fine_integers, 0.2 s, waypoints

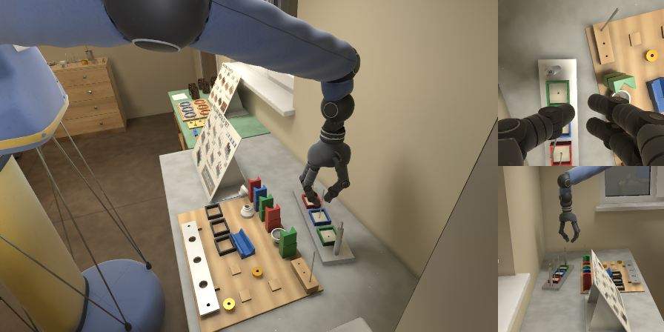R 852 -498 961, -6 -3 -100, -95 31 5, 14, tips 0 -19 177, 15 17 178, -15 18 178. Base. Camera 462 -1011 1471, 27 79 -54, 94 -34 -4
85150,-49782,96147,18146,-24896,-194,1369,0,-1877,17665,1517,1728,17845,-1517,1756,17812,0,0,0

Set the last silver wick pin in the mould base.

78550,-57989,95640,18006,-24949,-287,1356,0,-1872,17670,1517,1716,17850,-1517,1818,17850,-1,31,-5
